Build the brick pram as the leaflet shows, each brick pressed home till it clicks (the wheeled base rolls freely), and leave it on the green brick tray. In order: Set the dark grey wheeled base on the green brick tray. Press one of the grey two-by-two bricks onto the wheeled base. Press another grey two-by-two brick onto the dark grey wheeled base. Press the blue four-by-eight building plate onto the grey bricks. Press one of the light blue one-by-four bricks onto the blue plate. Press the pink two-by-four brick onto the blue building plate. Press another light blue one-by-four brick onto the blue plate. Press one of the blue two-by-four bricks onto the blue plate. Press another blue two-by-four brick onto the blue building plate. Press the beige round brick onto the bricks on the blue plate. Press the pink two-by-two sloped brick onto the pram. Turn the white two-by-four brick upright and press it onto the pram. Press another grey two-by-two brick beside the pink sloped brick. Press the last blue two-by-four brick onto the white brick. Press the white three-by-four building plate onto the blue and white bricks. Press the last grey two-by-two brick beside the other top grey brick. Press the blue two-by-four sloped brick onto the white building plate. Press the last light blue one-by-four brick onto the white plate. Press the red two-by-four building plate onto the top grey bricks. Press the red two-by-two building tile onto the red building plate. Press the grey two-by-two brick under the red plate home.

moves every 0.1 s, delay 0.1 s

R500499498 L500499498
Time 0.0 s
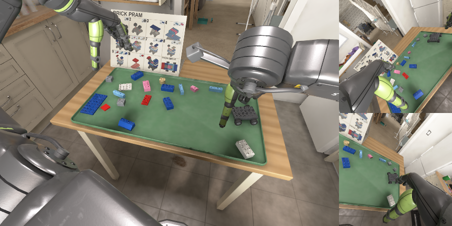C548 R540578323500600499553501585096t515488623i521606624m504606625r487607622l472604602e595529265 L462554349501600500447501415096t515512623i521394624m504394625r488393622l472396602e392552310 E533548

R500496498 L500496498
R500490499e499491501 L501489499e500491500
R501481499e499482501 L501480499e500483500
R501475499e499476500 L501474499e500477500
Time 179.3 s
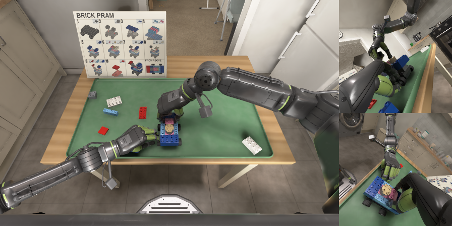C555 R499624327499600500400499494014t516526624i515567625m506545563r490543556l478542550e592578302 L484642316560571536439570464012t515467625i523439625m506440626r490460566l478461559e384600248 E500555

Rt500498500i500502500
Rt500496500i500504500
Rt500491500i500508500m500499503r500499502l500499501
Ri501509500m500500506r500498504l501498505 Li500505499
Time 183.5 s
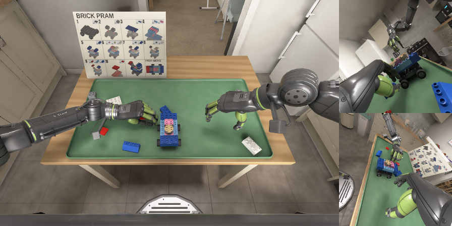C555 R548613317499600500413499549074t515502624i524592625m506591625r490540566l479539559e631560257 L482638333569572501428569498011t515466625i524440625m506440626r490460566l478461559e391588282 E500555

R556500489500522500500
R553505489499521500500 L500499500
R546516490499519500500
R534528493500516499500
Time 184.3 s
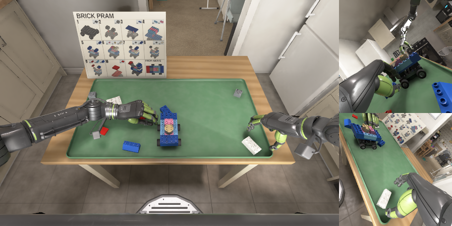C555 R579630312499600499447500585075t515502624i524592625m506591625r490540566l479539559e634550238 L481638334569572502428569498011t515466625i524440625m506440626r490460566l478461559e391588282 E500555

R499505498
hold
hold
hold
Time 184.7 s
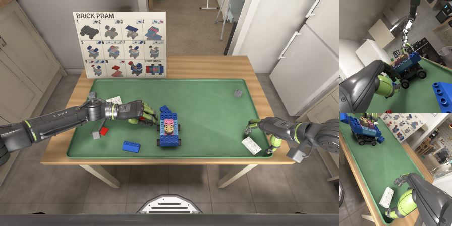C555 R579633312499600499448500586075t515502624i524592625m506591625r490540566l479539559e634551238 L481638334569572502428569498011t515466625i524440625m506440626r490460566l478461559e391588282 E500555

hold
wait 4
R499499500 L498499499
R498499500
hold
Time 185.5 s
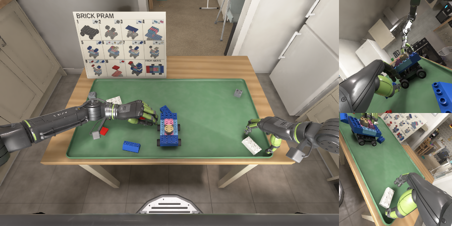C555 R578633312499600499448500586075t515502624i524592625m506591625r490540566l479539559e634551239 L481638334569572502428569498011t515466625i524440625m506440626r490460566l478461559e391588282 E500555

hold
hold
R497499503502500501500t500504500i500498500m500498500
R493499509504500502500t501513501i500494501m500494500r500500499l500501499
R489500516508500504500t500506500i500497500m500497500r499500500l500501500
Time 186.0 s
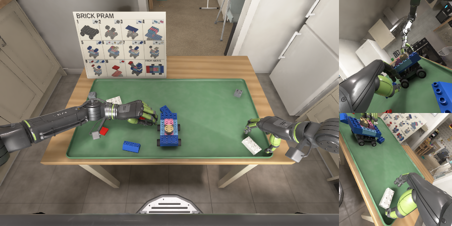C555 R577633313498600501448498585072t515504624i524591625m506590625r490540566l479539559e634552240 L481638334569572502428569498011t515466625i524440625m506440626r490460566l478461559e391588282 E500555

R487500520511500506500t500499500l500500501
R490505514509500505500r500500501
R495509506505500503500
R498510501
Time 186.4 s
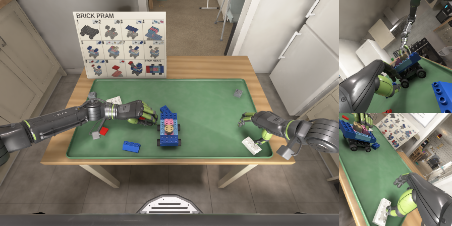C555 R573634321491599513449484584067t515506624i524588625m506588625r490540566l479539560e633556243 L481638334569572502428569498011t515466625i524440625m506440626r490460566l478461559e391588282 E500555

R499509499
R499507499
R500505499
R500502501
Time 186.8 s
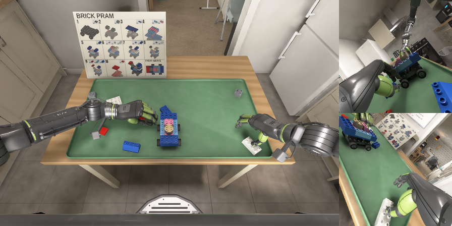C555 R573638321491599514449483584067t515506624i524589625m506588625r490540566l479539560e633557245 L481638334569572502428569498011t515466625i524440625m506440626r490460566l478461559e391588282 E500555

R501501503
R502501506t500499500
R503501508 L500500500
R504501508
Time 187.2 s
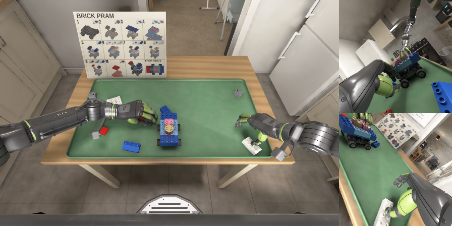C555 R573638323491599514449483584070t517503624i524589625m506588625r490540566l479539560e633559246 L481638334569572502428569498011t515466625i524440625m506440626r490460566l478461559e391588283 E500555

R504501508t498503500
R503501506
R502501504t497504501
R502497502t496504501
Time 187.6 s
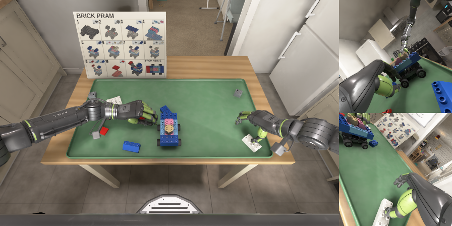C555 R574638326491599513449484585070t517503624i524589625m506588625r490540566l479539560e633559247 L481638334569572502428569498011t515466625i524440625m506440626r490460566l478461559e391588283 E500555

R502493501
R501489500
R499486499t501499500
R499490499
